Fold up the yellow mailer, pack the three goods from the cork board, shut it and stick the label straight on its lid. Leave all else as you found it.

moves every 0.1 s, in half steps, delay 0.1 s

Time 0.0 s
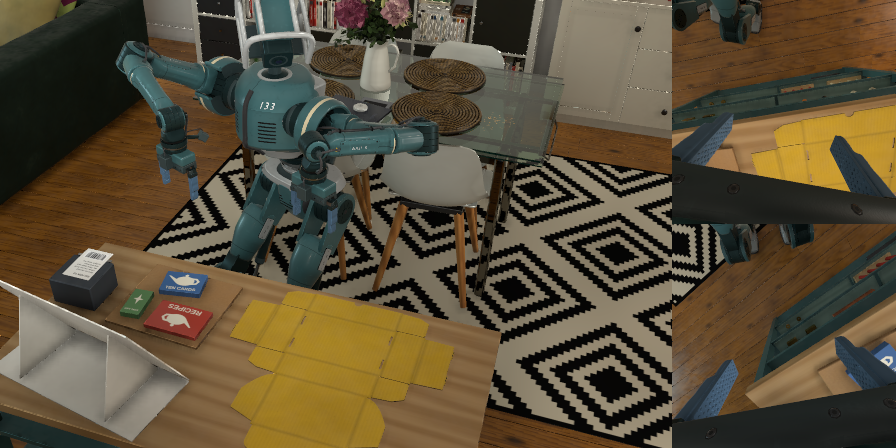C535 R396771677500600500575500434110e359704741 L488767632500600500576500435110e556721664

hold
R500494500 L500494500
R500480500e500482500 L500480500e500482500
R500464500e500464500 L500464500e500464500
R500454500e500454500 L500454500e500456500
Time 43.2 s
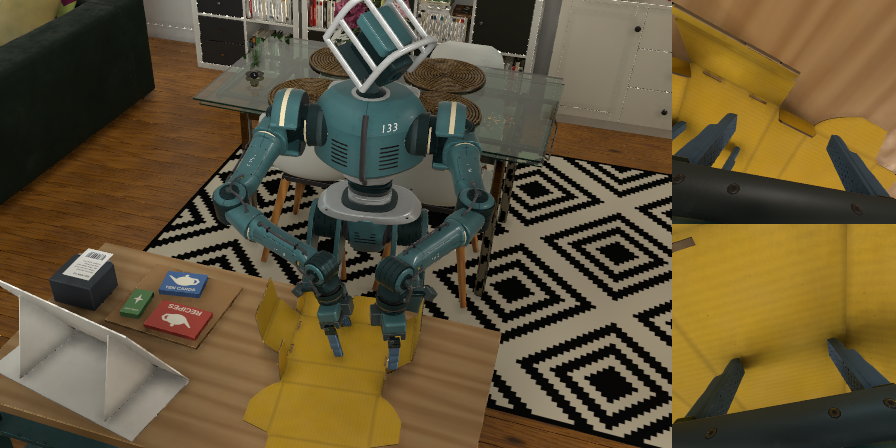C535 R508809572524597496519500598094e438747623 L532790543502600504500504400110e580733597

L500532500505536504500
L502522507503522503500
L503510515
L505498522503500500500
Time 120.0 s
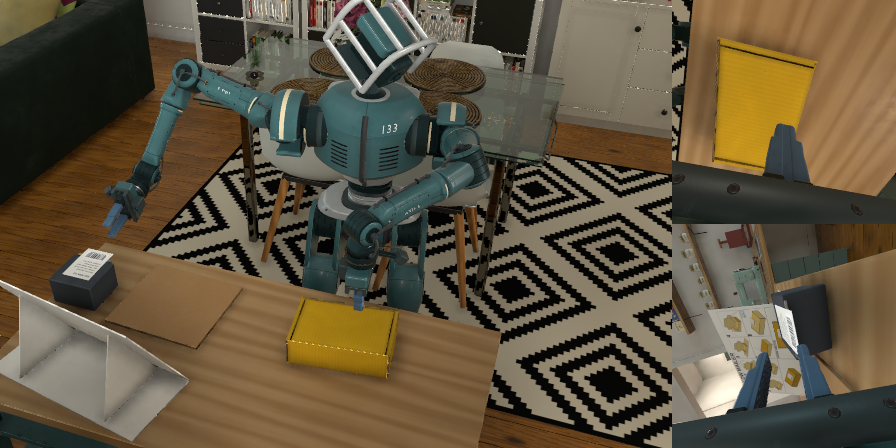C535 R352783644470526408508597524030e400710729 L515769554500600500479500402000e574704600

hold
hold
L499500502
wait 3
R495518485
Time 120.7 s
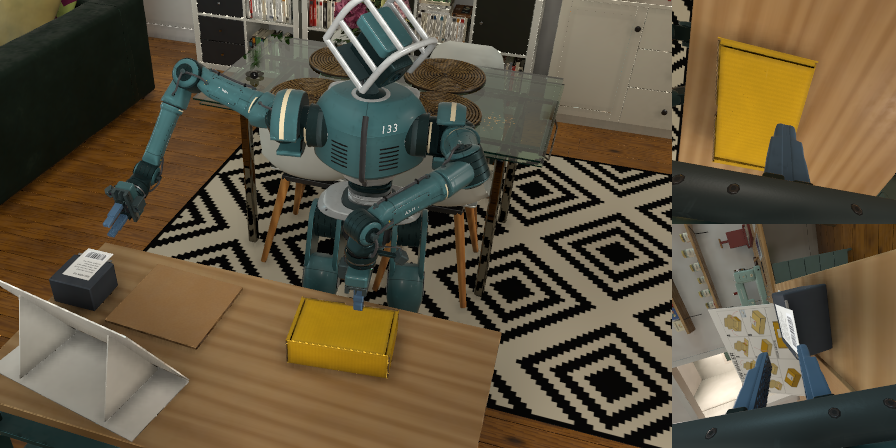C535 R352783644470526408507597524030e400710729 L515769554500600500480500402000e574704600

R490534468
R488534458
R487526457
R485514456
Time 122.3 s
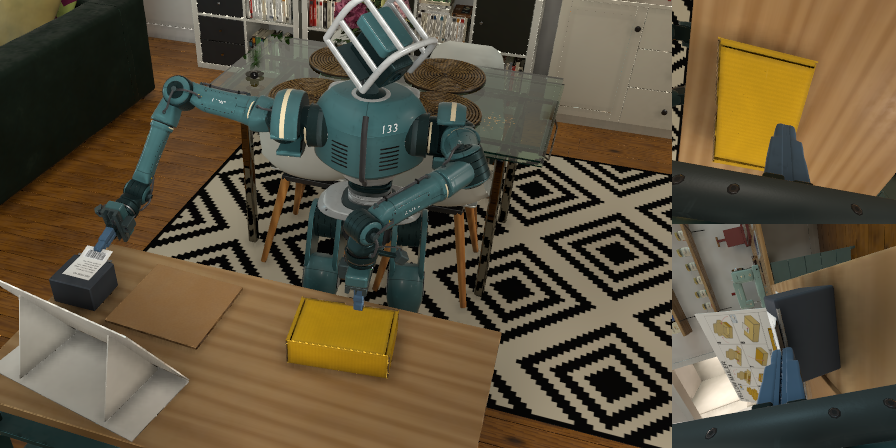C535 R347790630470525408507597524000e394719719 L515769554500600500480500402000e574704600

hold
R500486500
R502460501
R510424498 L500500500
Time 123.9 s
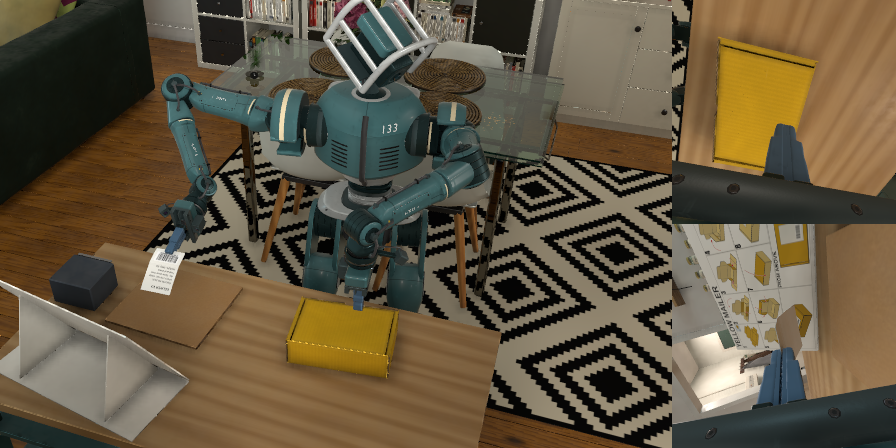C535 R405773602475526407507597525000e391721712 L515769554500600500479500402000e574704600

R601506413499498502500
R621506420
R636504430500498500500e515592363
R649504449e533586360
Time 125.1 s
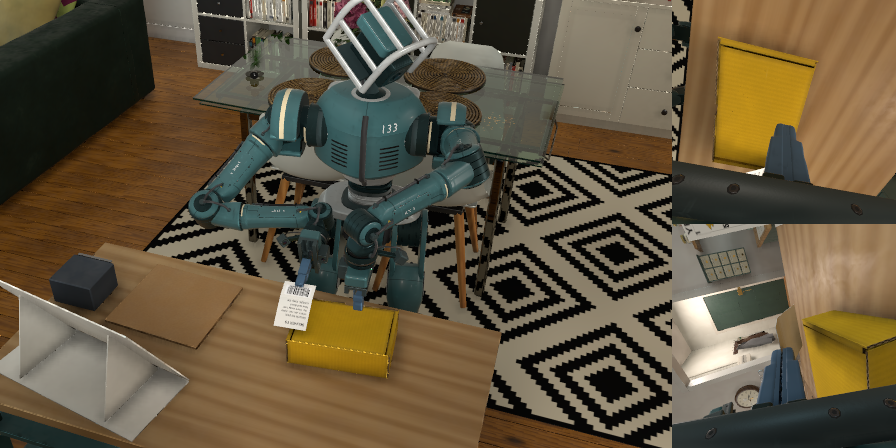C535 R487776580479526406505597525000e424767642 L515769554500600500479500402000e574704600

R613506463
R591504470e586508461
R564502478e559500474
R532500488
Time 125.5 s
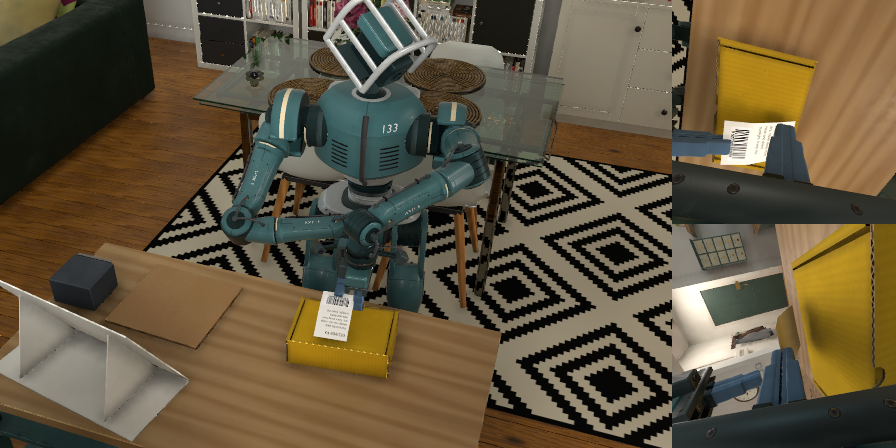C535 R507777573480526405505597525000e444770633 L515769554500600500480500402000e574704600

R511500496
R500500500500498500500
hold
R500502500 L499502502
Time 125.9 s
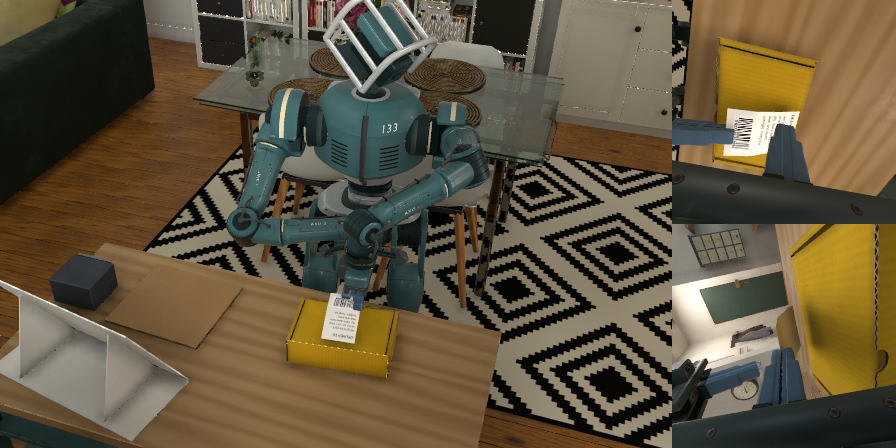C535 R508777573481526405504597525000e444770633 L515769554500600500479500402000e574704600

R507516511 L489520504
R512532520500498500500 L475540508
R510538522 L468550510500498500500
R507536519 L469552508e474522499
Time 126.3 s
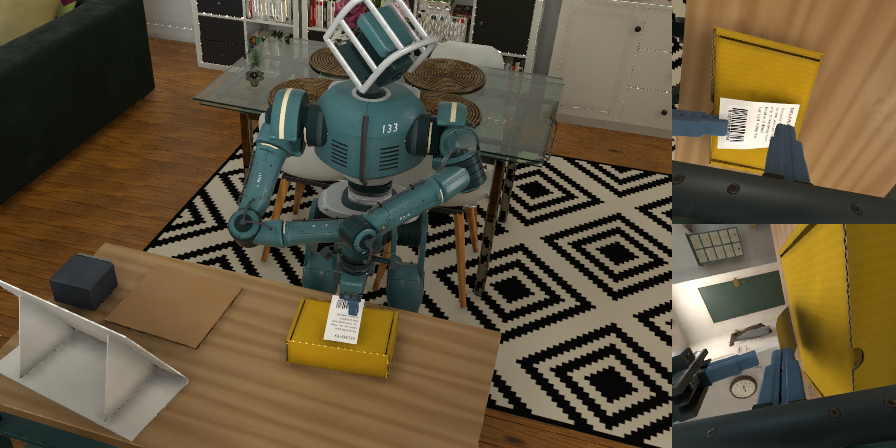C535 R510783576482526405504597525000e445773635 L510776556500600500480500402000e571708600

R505532515 L482566506e481528497
R502528513 L493578502e487538494
R502518507 L500566500
R500508503 L501542498
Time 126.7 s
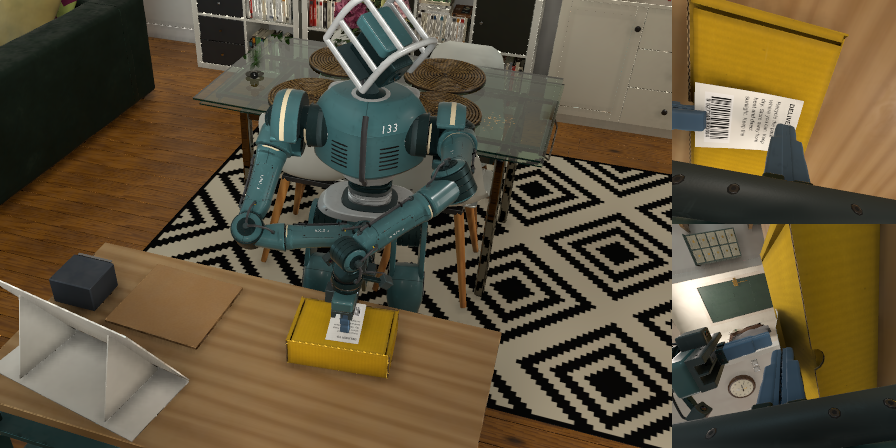C535 R511788578481526405504597525000e446776637 L508791557500600500480500402000e567715599

L500526500
L500520500
L500518500
R500500500500500500513 L500518500500500500500
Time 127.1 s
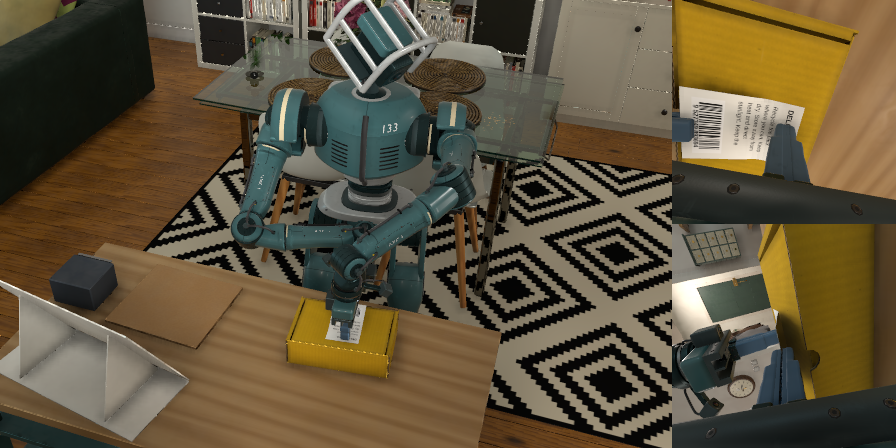C535 R511788579481525405504597525000e446776637 L508793557500600500480500402000e567717599

hold
hold
hold
R500500503
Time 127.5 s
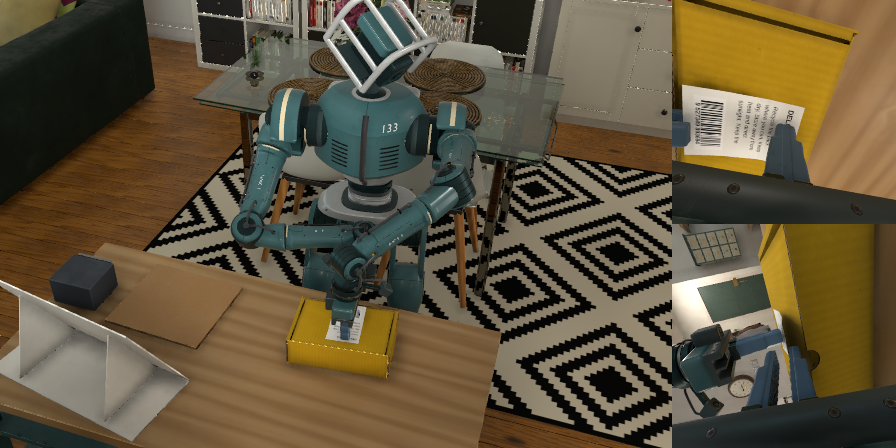C535 R511788579481525405504597525013e446776637 L508793557500600499480499402000e567717599

R503496518
R507490538
R511482554
R512478563e518524516
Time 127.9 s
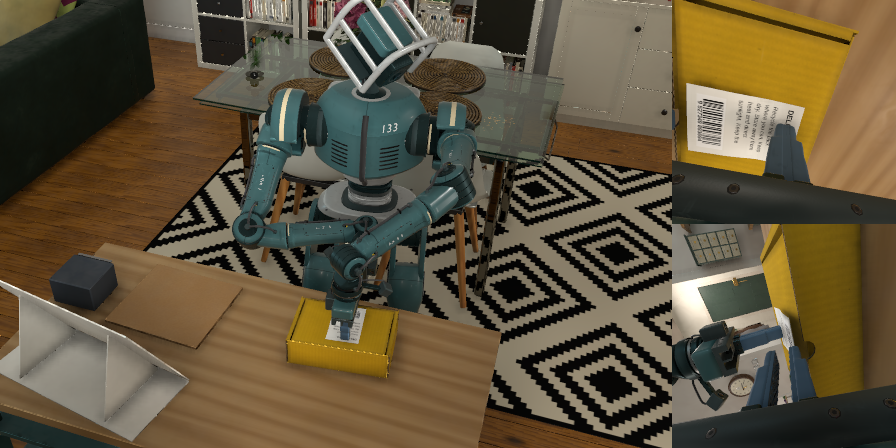C535 R512786587482525405504597525013e447778638 L508793556500600499480499402000e567717599

R508486543e514524517
R502494513
R500500497
hold
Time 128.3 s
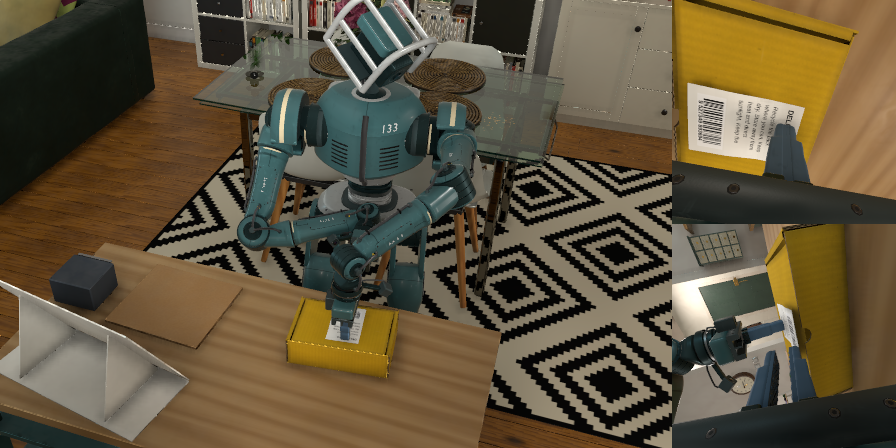C535 R514784593482525405504597525013e449781640 L508793556500600499480499402000e567717599

hold
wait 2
R500502494
hold
hold
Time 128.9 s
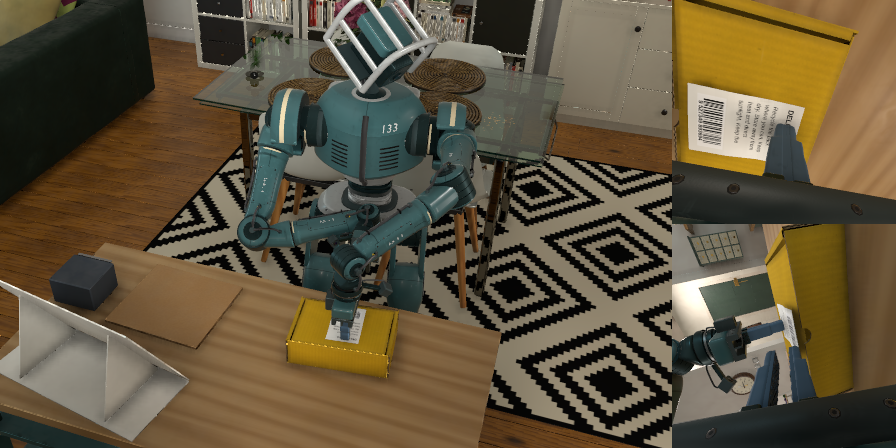C535 R514784592481525405504597525013e449781640 L508793556500600499480499402000e567717599

hold
L500500500
L500484506
L504476527
L509480547e530462502
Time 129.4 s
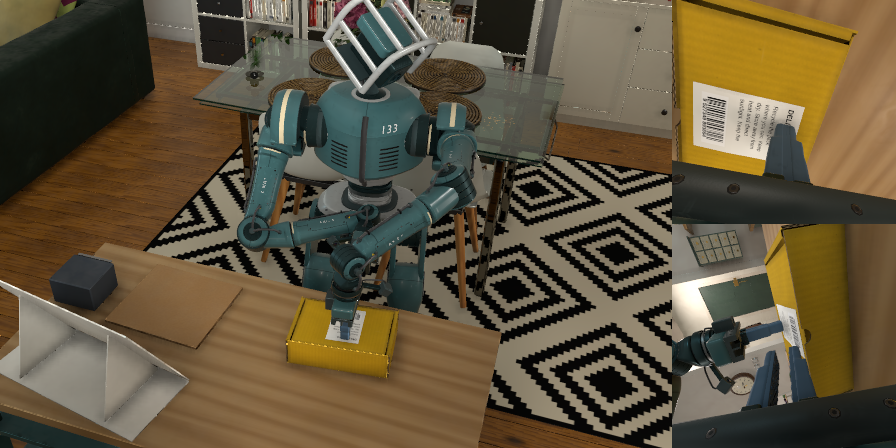C535 R513784592481526405504597525013e449781640 L508791557500600500480500402000e569714599

L511500546
L507518532
L504526517
L500526506
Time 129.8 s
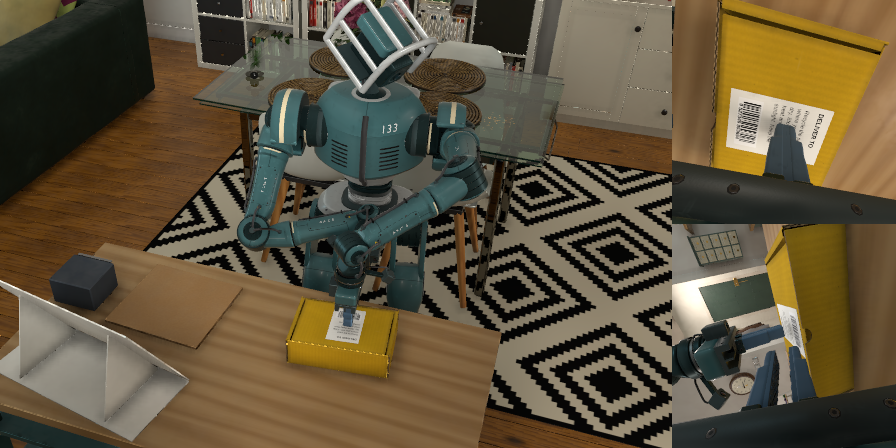C535 R514784592482525405504597525013e449781640 L510792566500600499480499402000e573712599

hold
hold
L500498500
L500484506
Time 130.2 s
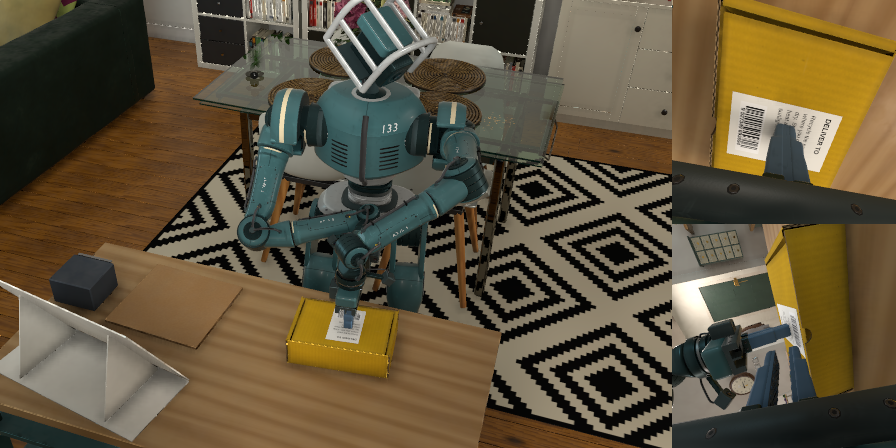C535 R514784592481525405504597525013e449781640 L510794566500600499480499402000e573712599

L505476525
L509482545
L509500542e513480503
L507518532
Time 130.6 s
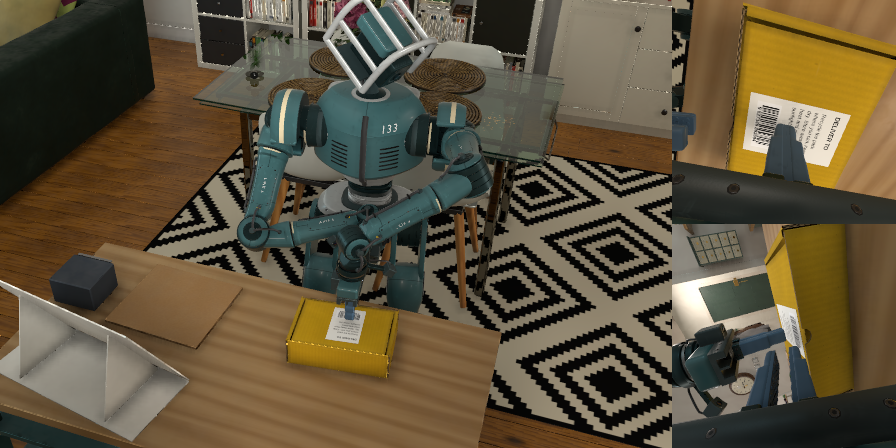C535 R514784592482525405504597525013e449781640 L511790573500600499480499402000e577707599

L503526518
L500526506
L500516500
L500510497
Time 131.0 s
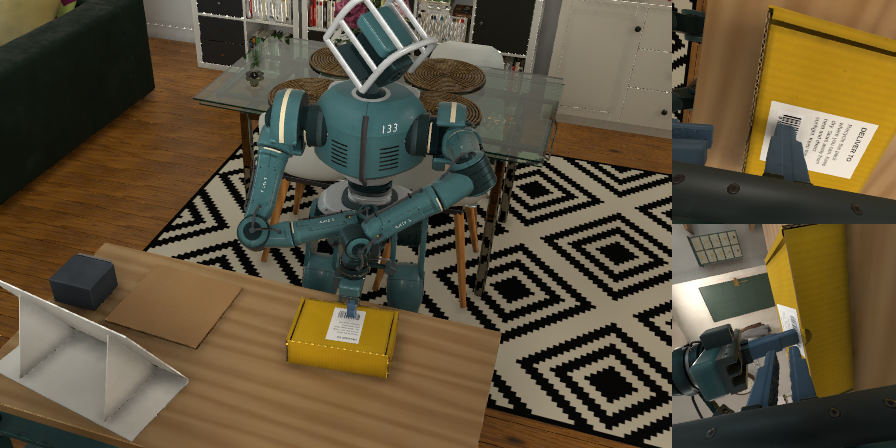C535 R514784592481525405504597525013e449780640 L512794576500600499480499402000e577708599

L501498498501500498500
R494498498501500498507 L501476498500500500511
R468474494503500500500e473510519 L503432500500500506500e521464510
R437452488504500498515e450516537 L513396498502500510522e541450517
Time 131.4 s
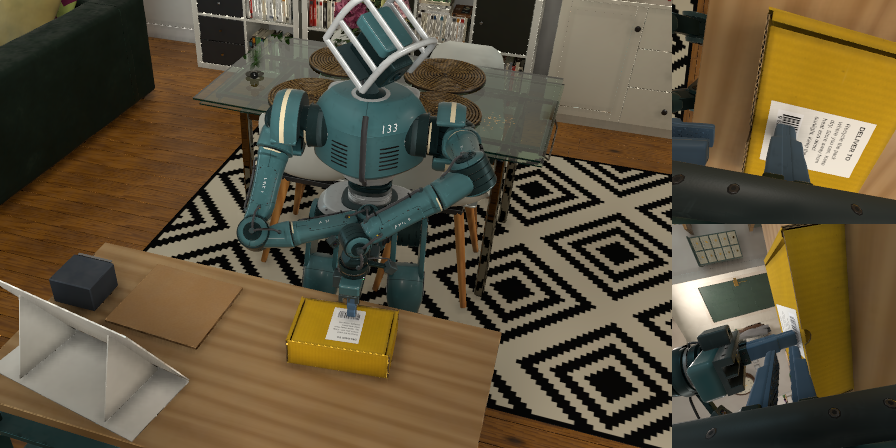C535 R512783592482526405505597526017e447781641 L512790576500600500480499402003e579705600

R419450484504500498500e434500531 L545404491504500511500e571460519
R413456481504500501508 L581432482504500511517e594476520
R411466474504500501500 L606456478504500511500e610492525
R408478472504502498507 L613472476501500511514e609504530
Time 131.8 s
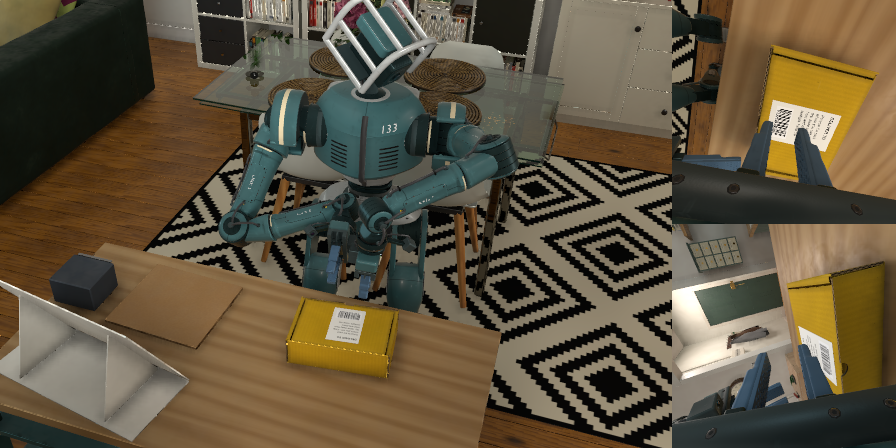C535 R495773588482530406505595529036e431778647 L524772573491600501481500402033e599699605

R405486469504502498500 L614478474501500511500e604512536
R405488469504500498508 L613478476502500510514e594518538
R403490475506500500500 L614480474502500510500e584520540
R401490481506502500507 L613478473502500510514e573518541
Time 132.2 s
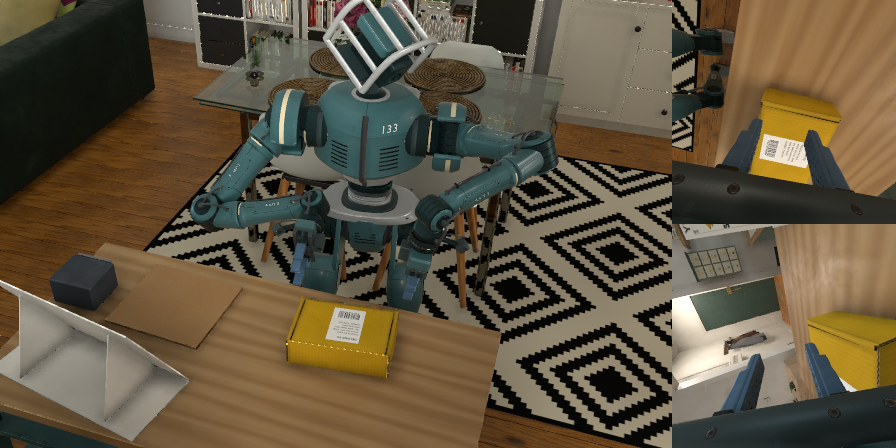C535 R474770581482533407506594533051e412768656 L550766567483599503481499402056e620702613

R400492485506502500500 L614478474502500510500e564520542
R405492488504500498500 L609480474502502510506e551516539
R436494492 L578486483502500507500e532512524
R466496497 L543492490500500503500
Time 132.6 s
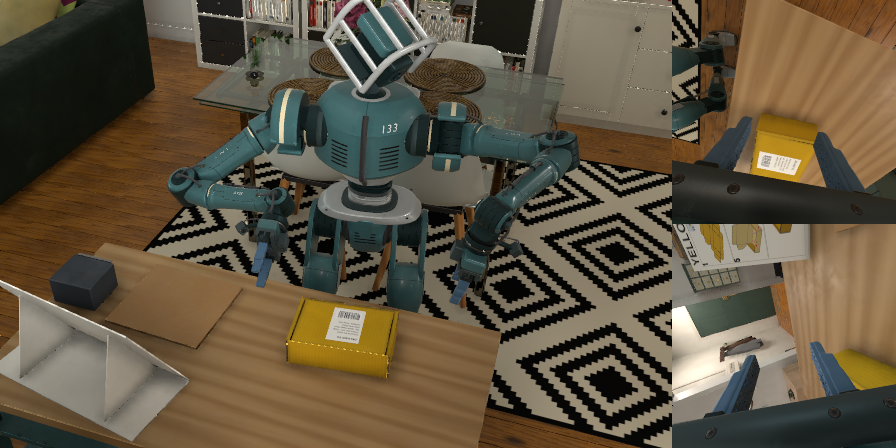C535 R453768578482537409507593536058e400758669 L574762561475597505480500402070e632706621

R486498498502500501500 L518498494
L504500498500500500500
L500500500
hold
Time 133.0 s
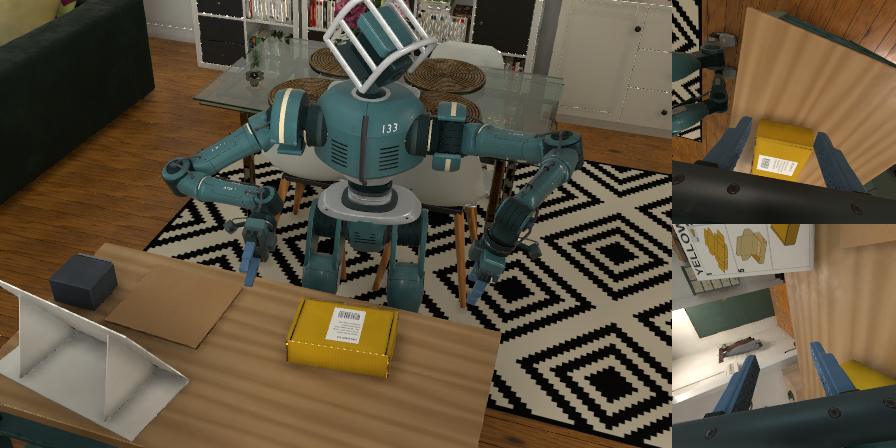C535 R451767578482537409507593537058e399756670 L577761561475597505480500402070e633706622

hold
hold
hold
R502500501
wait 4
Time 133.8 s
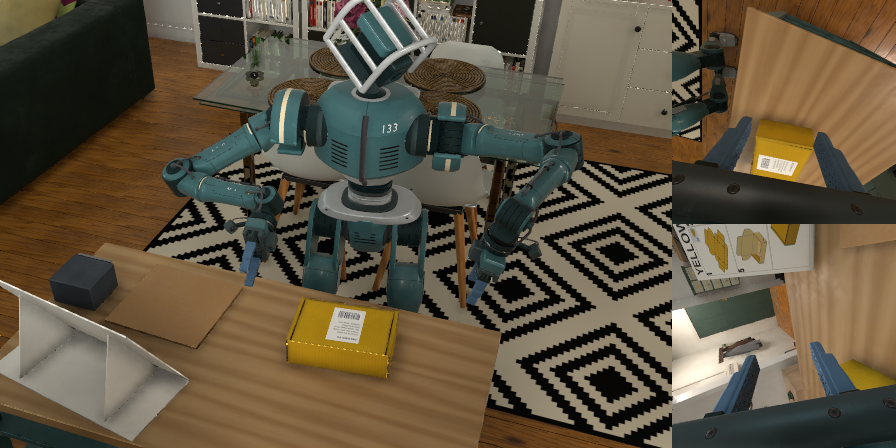C535 R451767578482537409507593537058e399757670 L577761561475597505480500402070e633706622

hold
hold
hold
hold
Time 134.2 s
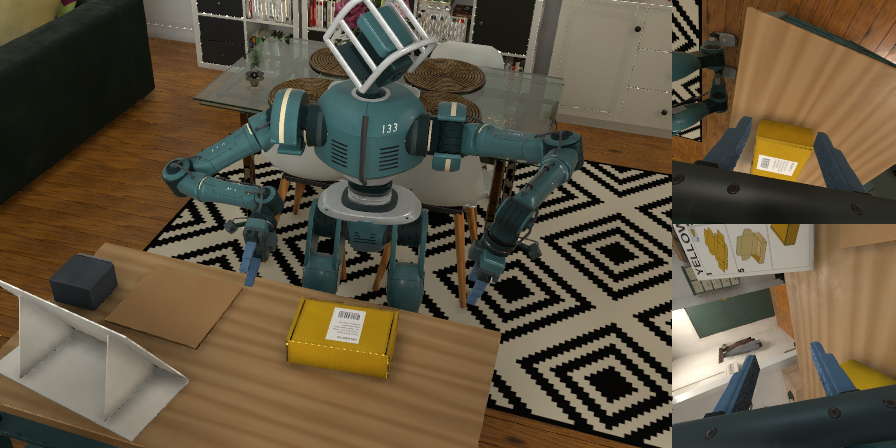C535 R451768578482537409507593537058e399757670 L577761561475597505480500402070e633706622

hold
hold
hold
hold
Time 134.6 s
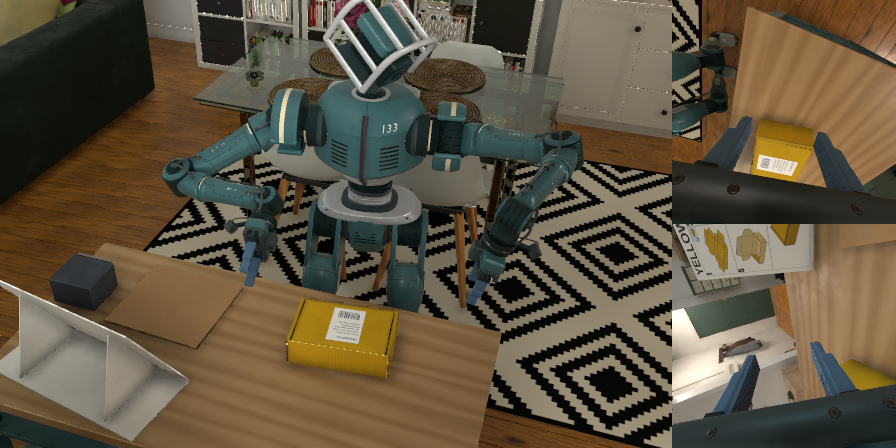C535 R451768578482537409507593537058e399757670 L577761561475597505480500402070e633706622

done
